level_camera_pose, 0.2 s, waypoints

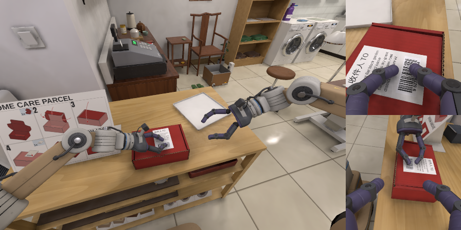R 132 384 340, -86 49 -11, -21 -16 96, 55, tips 0 -36 146, 0 36 147. L -45 490 353, 73 56 39, 46 1 -89, 13, tips 0 16 146, 0 -14 146. Base. Camera 581, 0 68 73, 100 0 0
R533596335414549489479484596055t500500500i500500500 L489623338573556539546501411013t500500500i500500500 B500500500

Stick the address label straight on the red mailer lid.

L489624338572556540546505411015t500500499i500499501
